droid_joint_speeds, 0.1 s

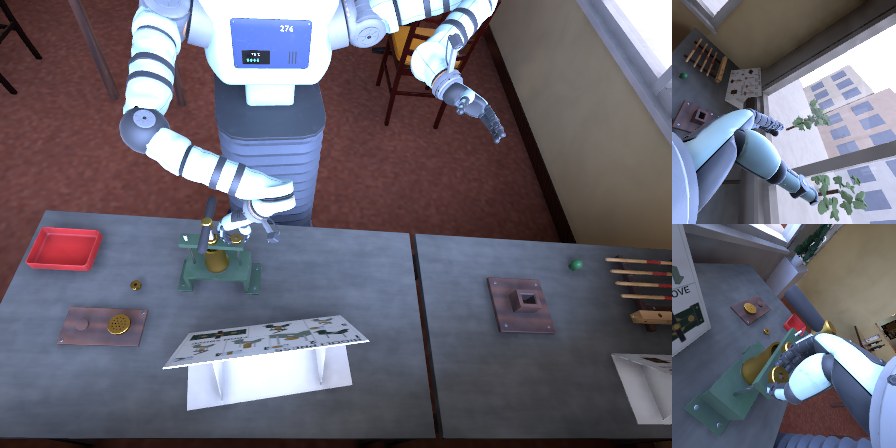R joints 76 26 -86 81 129 -141 -135, 442 -120 236, 0 0 -100, -16 -99 0, 20, tips 12 23 105, 20 55 105, 4 55 105. L joints -12 117 16 138 38 -78 -117, 457 363 617, 94 -28 17, -33 -88 35, 81, tips 13 10 103, 18 -89 104, 3 -89 105. Torso joints 376. Base. Camera 954 -74 1094, -52 21 -83, 18 98 13

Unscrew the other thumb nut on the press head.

[-0.33, 0.16, 0.27, 0.61, -0.84, -0.22, -0.86, 0.94, 0.000, 0.000, 0.000, 0.000, 0.000, 0.000, 0.000, 0.000, 0.000, -0.01, 0.01, 0.00, -0.01, -0.01, 0.01, 0.00, 0.00, 0.000, 0.000, 0.000, 0.000, 0.000, 0.000, 0.000, 0.000, 0.000, 0.000, 0.000, 0.000, 0.00]
